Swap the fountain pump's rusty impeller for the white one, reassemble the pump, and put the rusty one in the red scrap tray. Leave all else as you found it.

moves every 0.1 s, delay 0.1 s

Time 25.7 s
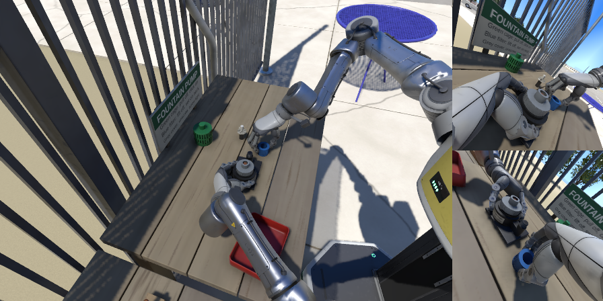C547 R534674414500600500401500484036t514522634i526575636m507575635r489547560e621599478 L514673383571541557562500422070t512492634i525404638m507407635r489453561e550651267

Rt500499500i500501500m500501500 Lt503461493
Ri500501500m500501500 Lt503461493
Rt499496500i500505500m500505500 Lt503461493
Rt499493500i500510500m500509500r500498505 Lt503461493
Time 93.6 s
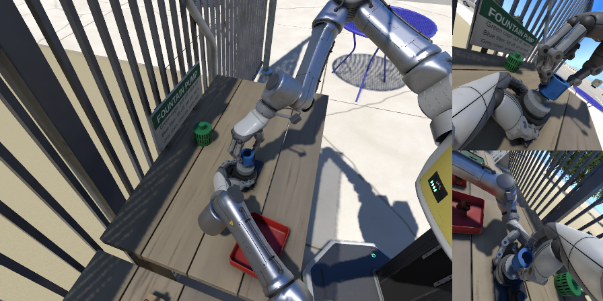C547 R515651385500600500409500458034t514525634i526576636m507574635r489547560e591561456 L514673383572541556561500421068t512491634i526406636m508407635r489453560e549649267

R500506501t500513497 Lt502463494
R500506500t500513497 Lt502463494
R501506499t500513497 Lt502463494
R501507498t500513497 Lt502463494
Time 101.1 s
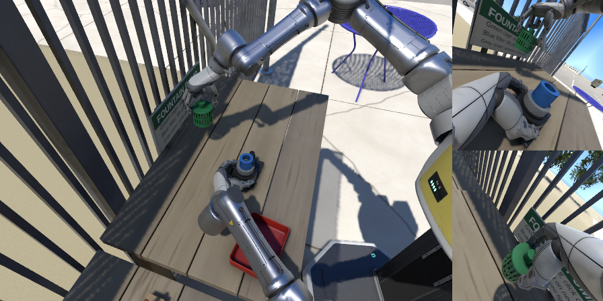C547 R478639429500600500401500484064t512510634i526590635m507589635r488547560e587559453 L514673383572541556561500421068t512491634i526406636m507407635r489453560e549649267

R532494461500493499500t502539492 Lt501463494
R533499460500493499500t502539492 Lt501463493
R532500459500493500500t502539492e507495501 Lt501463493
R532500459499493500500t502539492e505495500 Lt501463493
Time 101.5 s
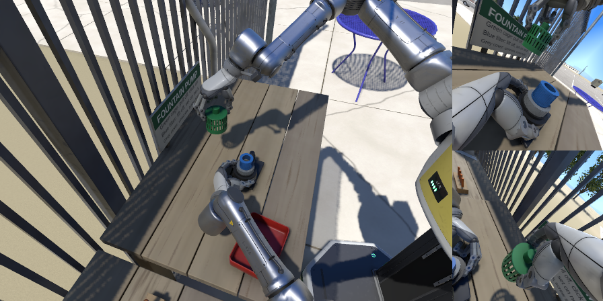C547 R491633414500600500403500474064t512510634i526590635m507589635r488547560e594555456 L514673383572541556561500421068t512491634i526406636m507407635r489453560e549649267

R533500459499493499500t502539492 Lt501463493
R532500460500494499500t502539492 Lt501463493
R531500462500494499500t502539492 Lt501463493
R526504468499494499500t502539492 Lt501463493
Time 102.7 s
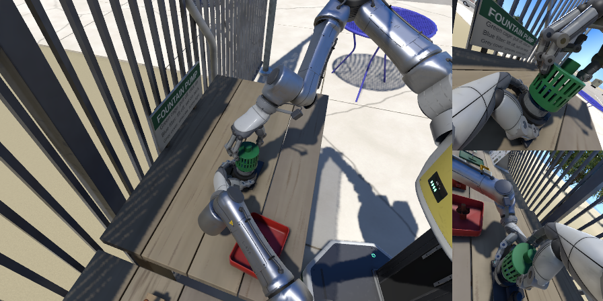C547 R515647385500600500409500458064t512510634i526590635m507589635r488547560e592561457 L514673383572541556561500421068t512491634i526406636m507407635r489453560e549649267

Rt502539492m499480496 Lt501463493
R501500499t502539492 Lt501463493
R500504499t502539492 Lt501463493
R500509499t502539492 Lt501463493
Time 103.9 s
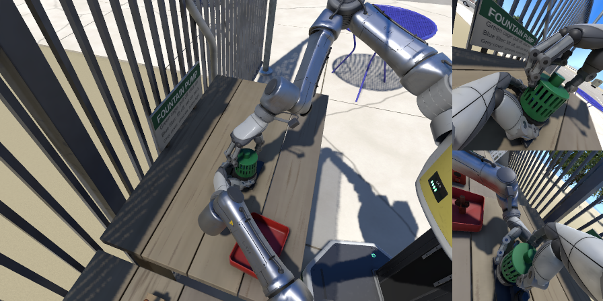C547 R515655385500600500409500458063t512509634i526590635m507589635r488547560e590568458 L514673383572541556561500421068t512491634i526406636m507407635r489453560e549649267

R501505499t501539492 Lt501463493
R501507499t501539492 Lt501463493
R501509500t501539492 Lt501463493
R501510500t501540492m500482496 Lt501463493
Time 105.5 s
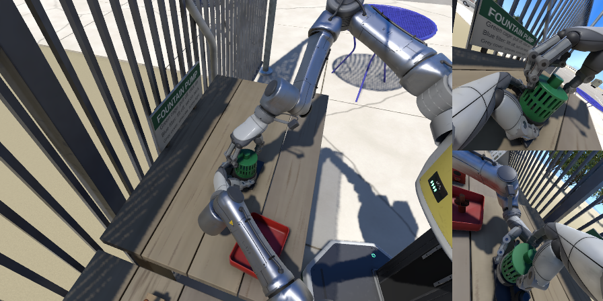C547 R515656385500600500409500458064t512509634i526589635m507589635r488547560e590569459 L514673383572541556561500421068t512491634i526406636m507407635r489453560e549649267

Rt503539493 Lt500463493
Rt503539492 Lt500463493
R502497499t503539492 Lt500463493
Rt502534495i499483498m499483496 Lt500468495i499516499m499516497
Rt501514500i499493500m500493499 Lt500486499i499506500m500507499
R502498499t500499500i499500500m501500500 L501498499t500501500i500499500m500500501
Rm501500500 Lm500499500
Rt500499500i500501500m500500499 Li500499500
Rm499500500 L502498499t500499500i500499500m500499500
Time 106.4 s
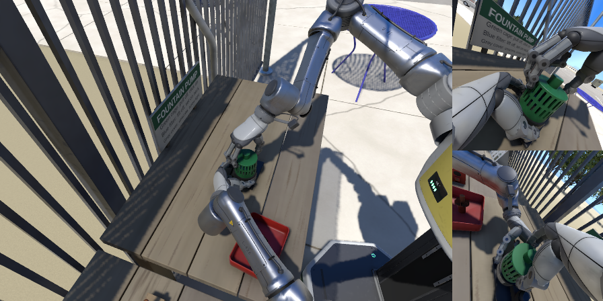C547 R515656385500600500409500458068t511507634i526591636m507591636r488547560e590568459 L513673383572541556561500421073t511494634i526405635m507405636r489453560e549649267

Rt500498500i500501500m500501500 Lt500501500i500498500m500498500
Rt499496500i500505500m500505500r500499502 Lt499505500i500494500m500494500r500501502
R501499499t499495500i500509500m500509500r500499505 L501498498t499508500i500492500m500492500r500502506
R501489499t499494500i500510500m500510500r500499506e500489495 L495494494t499509500i500490500m500490500r500503507
R501475499t499493500i500510500m500510500r501499506e504478493 L487489489t499508500i500490500m500490500r500502507
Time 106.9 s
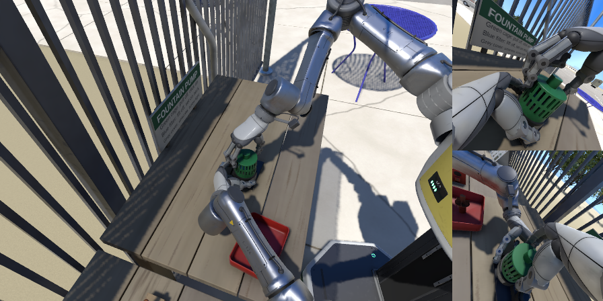C547 R515656385500600500409500458078t511503634i526597636m507597636r489546563e590568459 L514672383572541556561500421084t511499634i526398636m507399636r489455563e549648267

R503462500t499492500i500509500m500509500r501499505e511474496 L483483485t499508499m499491499r500501505
R508454503i500504500r500498504 L482477484
R519457509m500502500 L483471485i499499500m500498500r500500502
R530465517 L483464486
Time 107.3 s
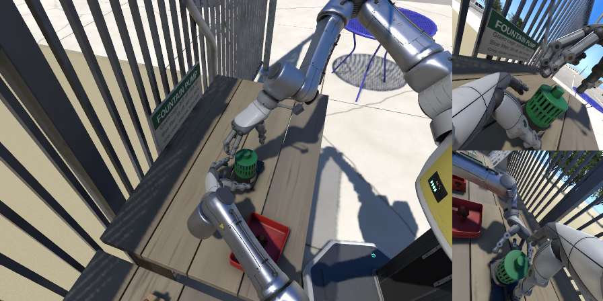C547 R516643386500600499409500458098t509494634i526610636m507608636r489544569e596558458 L507667378572541556561500421103t509508633i526388635m507388635r489457570e546644266

R537472522 L483461486
R538477522 L482460485
R533482518 L482461485
R525486513501500499500 L483463485e490474502
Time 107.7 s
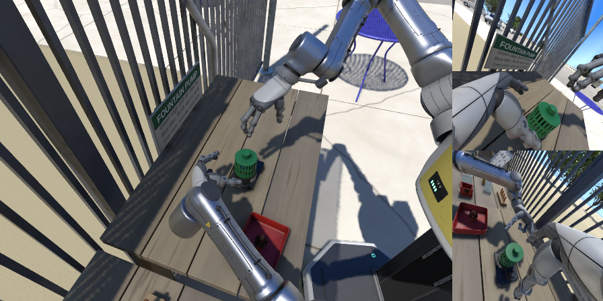C547 R528629394499600499409499458099t509493634i526609636m507609636r489543571e617555466 L499652372572541556561499421103t509510633i525387635m507387635r489457571e542635264

R515492508 L485468487e492476502
L489474490
L494485494
L499495497
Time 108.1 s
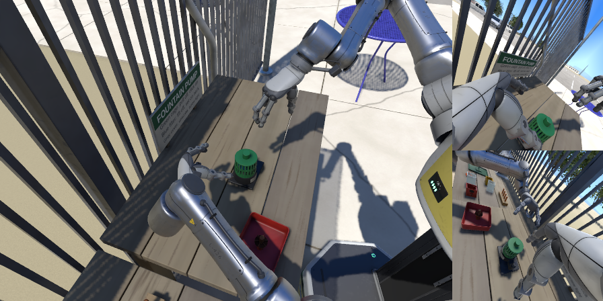C547 R537624399500600500409499458099t509493634i526609636m507609636r489543571e626557469 L492636366572541556561500421103t509510633i525387635m507387635r489457571e539625263

hold
hold
hold
hold
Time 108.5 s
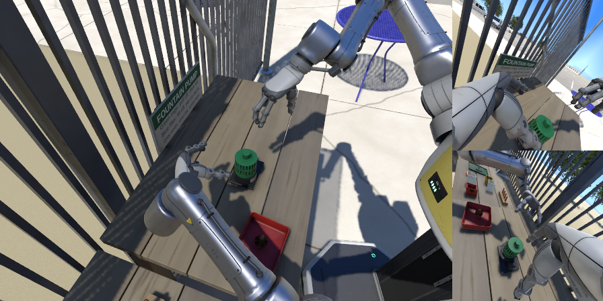C547 R537624399500600500409500458099t509493634i526609636m507609636r489543571e626556469 L491635366572541556561500421103t509510633i525387635m507387635r489457571e539624263

hold
hold
L501499499
hold
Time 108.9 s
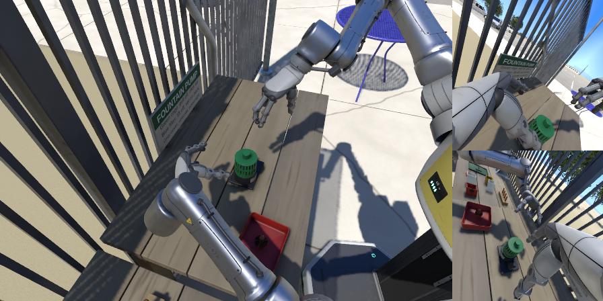C547 R537624399500600500409500458099t509493634i526609636m507609636r489543571e626556469 L491635366572541556561500421103t509510633i525387635m507387635r489457571e539624263

hold
hold
hold
hold
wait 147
done
